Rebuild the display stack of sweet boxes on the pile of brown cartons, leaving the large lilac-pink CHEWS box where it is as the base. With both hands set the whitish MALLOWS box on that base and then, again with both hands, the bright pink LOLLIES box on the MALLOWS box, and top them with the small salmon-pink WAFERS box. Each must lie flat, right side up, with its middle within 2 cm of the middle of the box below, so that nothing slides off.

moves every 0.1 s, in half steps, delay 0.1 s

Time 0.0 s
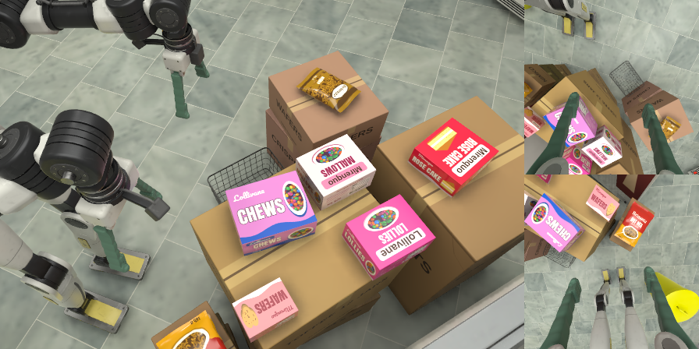C560 R439667320500600500472500404124e363627286 L450692422500600500528500596124e362636429

hold
R503498501498502494500 L506502501502502496500
R507496500494504484500 L512506504504504492500
R510496501492506474500 L517510508507504488500
R513494501491506468500 L522512507506506484500
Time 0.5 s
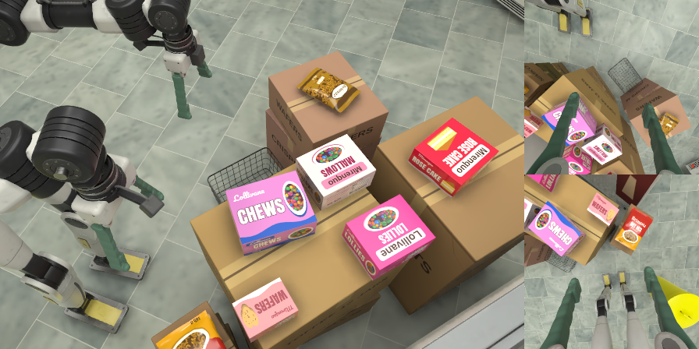C560 R440667320508600497470500405124e363628283 L452693423504600502530497595124e362635431

R516496502491504465500 L528512510507510481500
R519496504493502464500 L534510511508510480500
R517500508495500465500 L536510514507512478500
R518502509495498465490 L540512517504514478491
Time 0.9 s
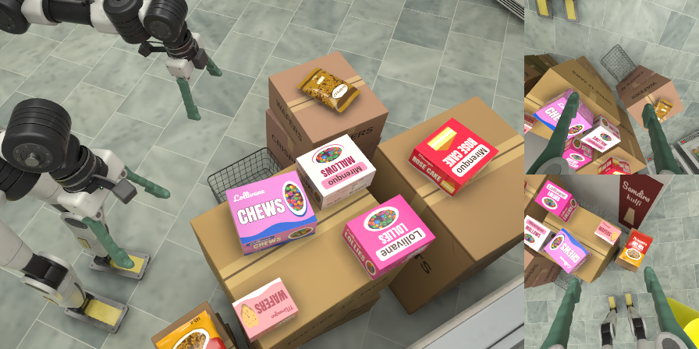C560 R443666321533594490467501406124e361627271 L459695425518598508535486593124e361635440

R520504508495494465500 L543510517504516478500
R524506510497492463473 L547510519505516475475
R523510513498488465500 L550510524505518475500
R524512515499484467470 L554508527504520473472
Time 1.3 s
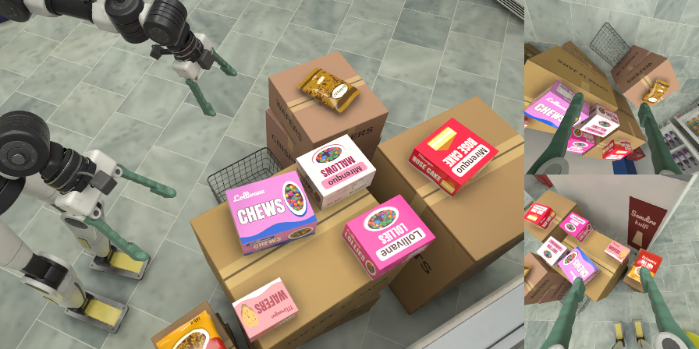C560 R448667323558581488472506404102e367620257 L468698429535593509542476587102e360633448

R528514517503480469500 L556506530503522472500
R531516518504478471470 L557506532501524473472
R533518521508476473500 L559504535501526473500
R539518519509474474468 L562502535498526472471
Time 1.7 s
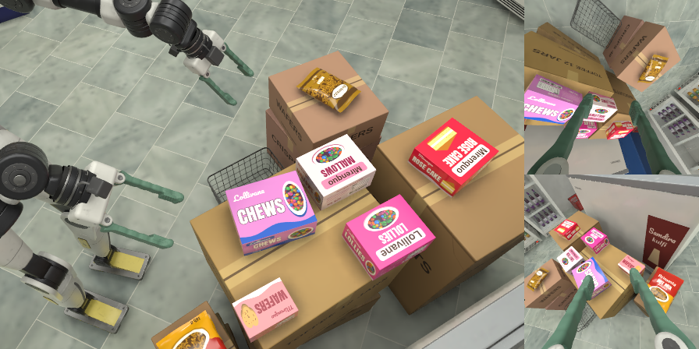C560 R455670327576565499489513401065e374613250 L481699435553585503551465579067e360632454

R542520520512472478500 L561502537497528473500
R548518521517470482477 L560500539497528473476
R553516518520470487500e504482473 L557498542498528475500
R557514517522470490500e518476481 L553498539496528476500
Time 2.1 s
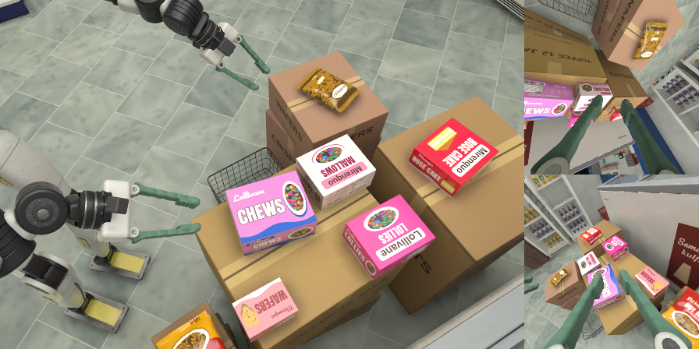C560 R464675331583551521511522403026e370613246 L494700444568573489558455568032e364629462

R563510515524470493500 L548496540493528478500
R568506512525472498500 L544496540492528481500
R568498508524476501500 L536494536494524484500
R564494505522480504500 L527494530495520489500
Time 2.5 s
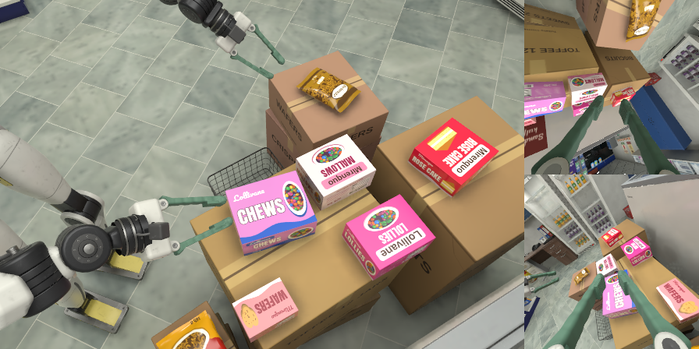C560 R478676334579541546531538413026e375609245 L504699452574561472564448557032e374625472

R557490503519484507500 L518496524494518492500
R548490499516488506500 L513496520496514493500
R532492500511494505500e525486512 L507496514498510497500
R513496498
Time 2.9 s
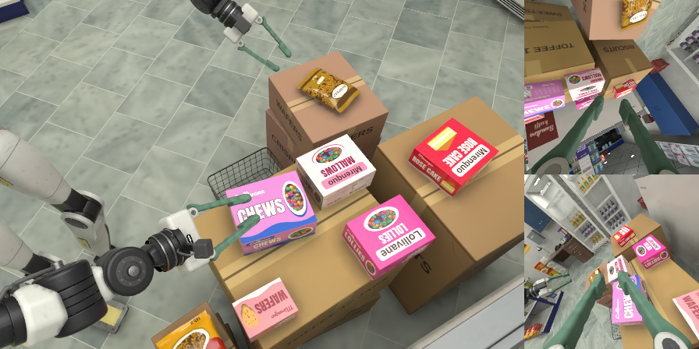C560 R490675335572537559539550423026e381606249 L508698457574555461567446551032e383620477

R503498501
hold
hold
R502498499 L502500499
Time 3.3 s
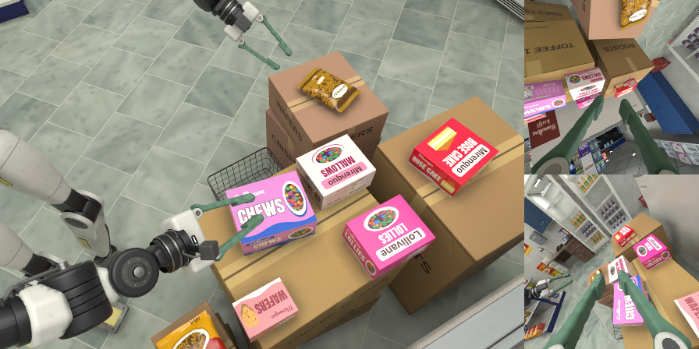C560 R490674335571537560538551423026e383605249 L508698457573555460568446550032e385619478

hold
L502498499
Re503506491 L500498500e492510503
Le491514504
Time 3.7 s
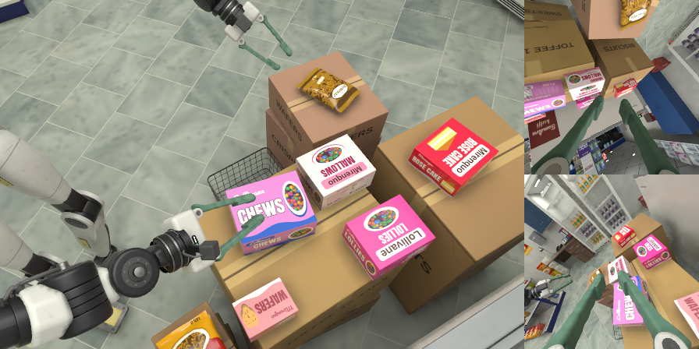C560 R491674335571537560538551423026e383604249 L508697457573555460568446550032e385619478

R498500501e505514482 Le490516507
Re505510482 Le493514507
Re505512482 L502498499499500498500e490516507
Re507516481 Le491518508
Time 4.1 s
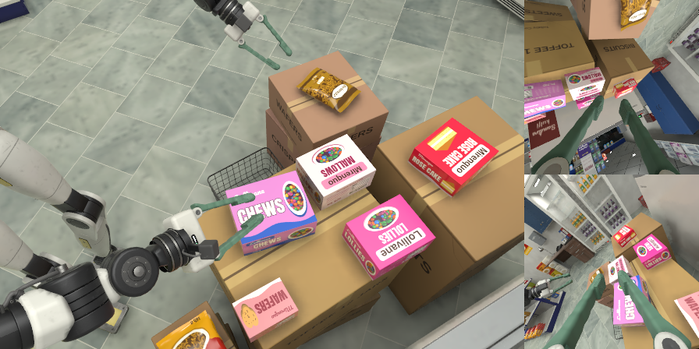C560 R490674335571537560538551423026e384607245 L508698457573555460568446550032e383622479

R503496501e507518478 Le489520509
Re507520478 L501498502e489522509
Re506520477 Le489522509
Re506522477 Le491524511
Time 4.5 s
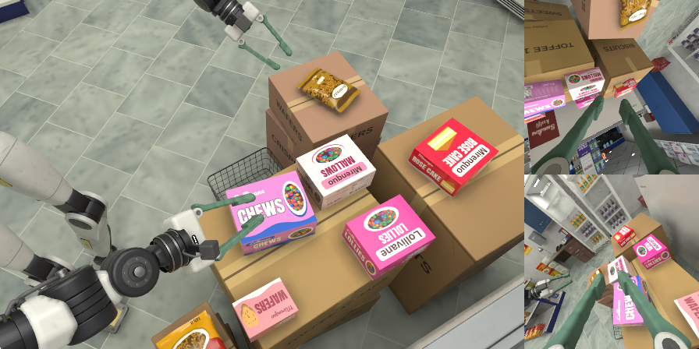C560 R491674335571537560538551423026e386611241 L508698457574555460567446551032e381627481

Re506524477 Le491526511
Re506526477 Le489526512
Re506526477 Le490528514
Re509528477 Le492528513
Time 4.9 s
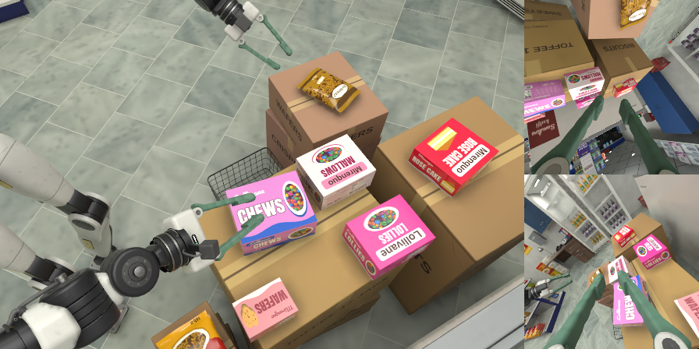C560 R490674335571537560538551423026e387616236 L508698457574555460567446551032e379632484

Re507528478 Le492528513
Re507530478 Le493530514
Re508530480 Le493530514
Re508530480 Le494530513
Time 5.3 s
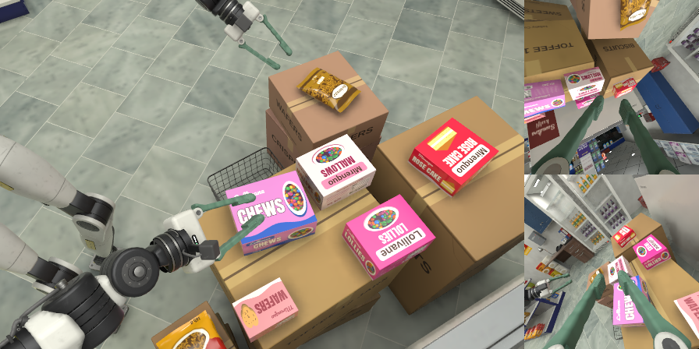C560 R491674335571537560538551423026e389623231 L508698457574555460567446551032e377639487

Re508528483 Le494528513
Re506528484 Le497528514
Re507528486 L500500500e497526514
R500500500e507528486 L500502500500500500500e497526514
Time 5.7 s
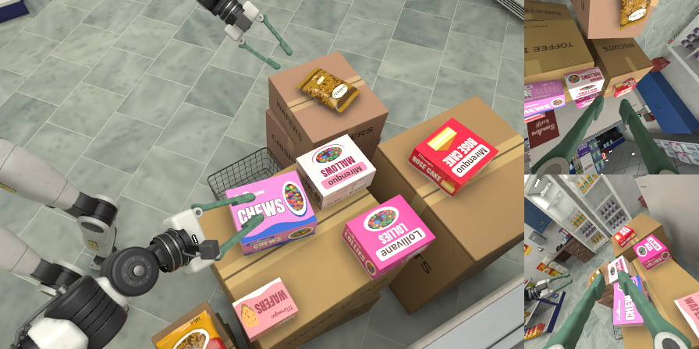C560 R491674335571537560538551423026e390629228 L508697457574555460567446551032e376645490

Re508526487 L500500500e499526513
Re508526487 Le499524513
Re509526489 Le499524513
Re509524489 Le501524512
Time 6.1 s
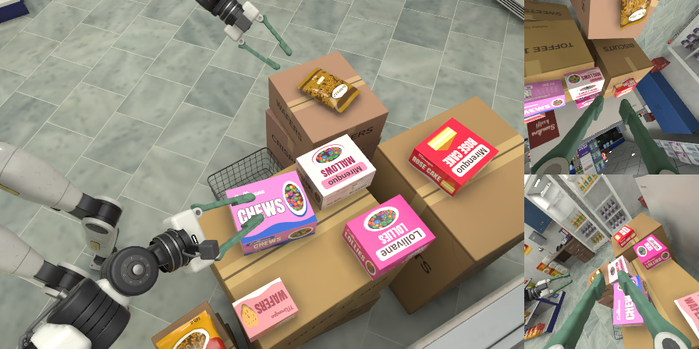C560 R491674335571537560538551423026e392635225 L508698457574555461567446551032e376650492

Re509524489 Le501522512
Re511522491 Le502522513
Re511522491 L500500500e503522512
R500500500e511522491 Le503522512
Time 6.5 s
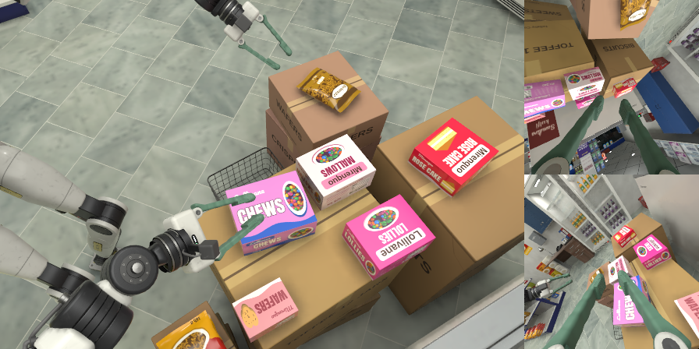C560 R490674335571537560538551423026e394640223 L508698457574555461567446551032e376655495

Re512522492 Le503522512
Re513522491 Le503522512
Re513522491 Le503522512
Re514522493 Le506522513
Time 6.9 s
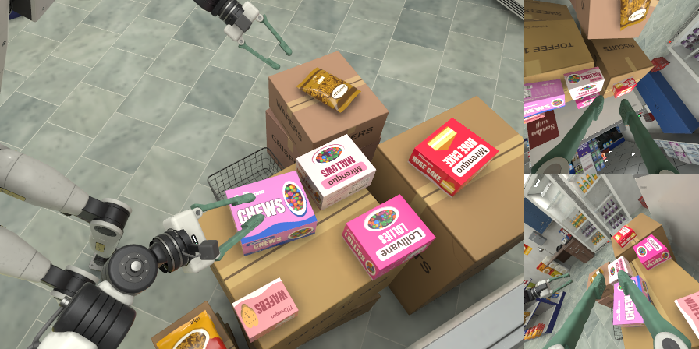C560 R490674335571537560538551423026e397645221 L508698457574555461567446551032e377660498

Re516522492 Le506520513
Re516520492 Le506522513
Re517520493 Le506522513
Re517520493 Le508520512
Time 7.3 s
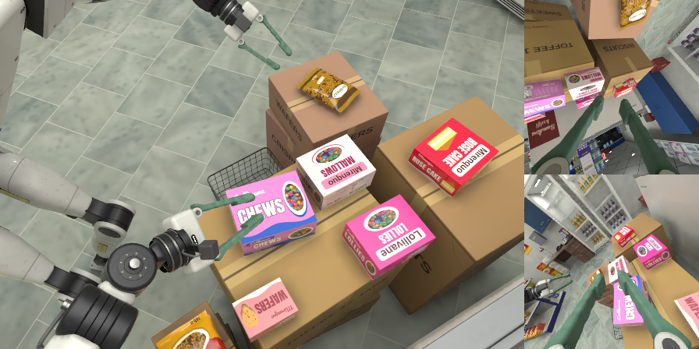C560 R490674335571537560538551423026e400650219 L508698457574555461567446551032e378665500

Re517518493 Le508520512
Re520518494 L500500500e507520510
Re520518494 Le509522511
Re523516494 Le509522511
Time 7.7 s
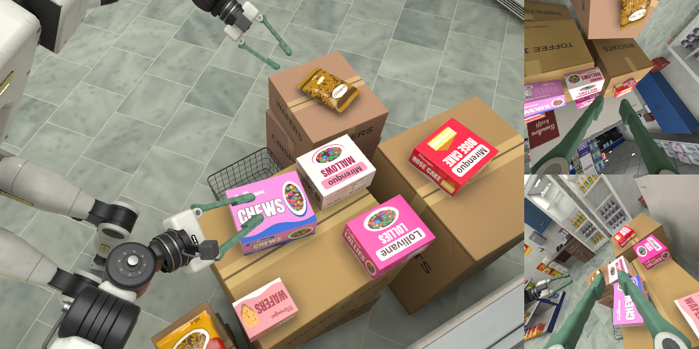C560 R490674335571537560538551423026e404654217 L508698457574555461567446551032e379669503

Re523514494 Le509522511
Re524514496 Le511522509
R500500500e526512495 Le511522509
Re524510496 L500502500e511520509
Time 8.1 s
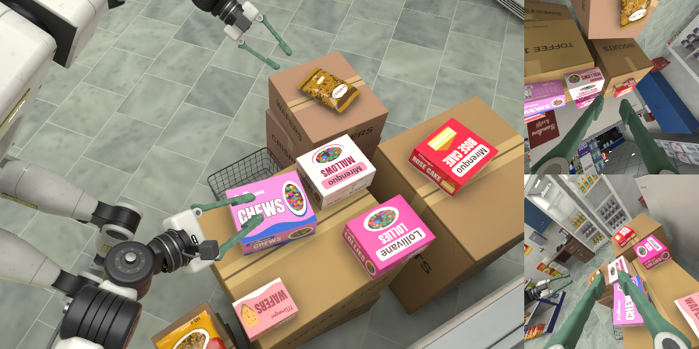C560 R490674335571537560538551423026e409658216 L508698457574555461567446551032e382674505

Re521508498 Le510518508
R501500502e519506499 Le511516505
Re516506499 Le508516504
Re516506499 Le508514504
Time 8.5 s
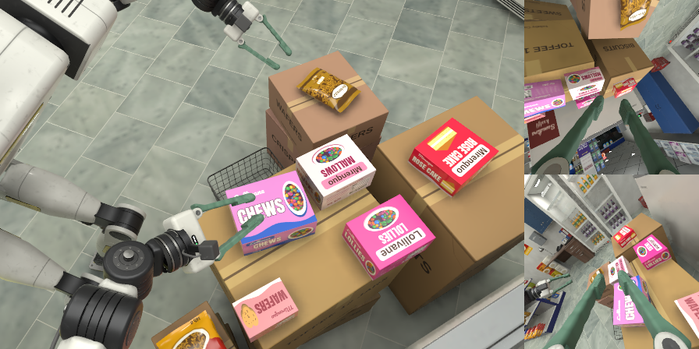C560 R490674335571537560538551423026e414660215 L508698457574555460567446551032e384678507

Re513506498 Le508512504
R500502500e512504499 L500502500e507512503
Re512502499 Le507510503
R500502500
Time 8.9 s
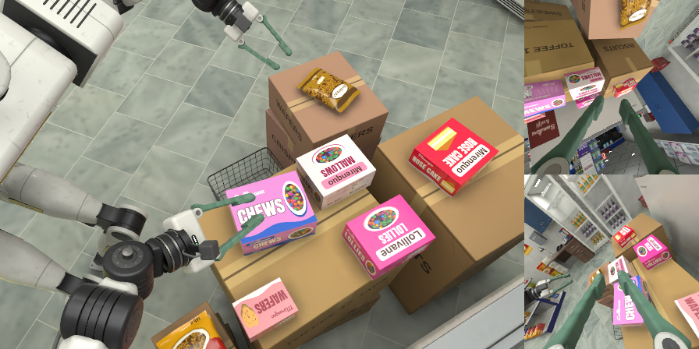C560 R490674335571537560538551423026e417661215 L508698457574555460567446551032e385681507

Re507502500 Le506508501
hold
R500504500e504504499 L500504500e504506502
Le503504501
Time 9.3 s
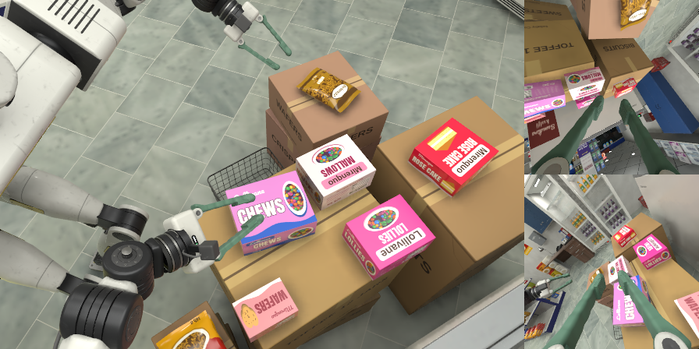C560 R490674335571537560538551423026e418661215 L508698457574555460567446551032e386683508

L500502500
hold
hold
hold
hold
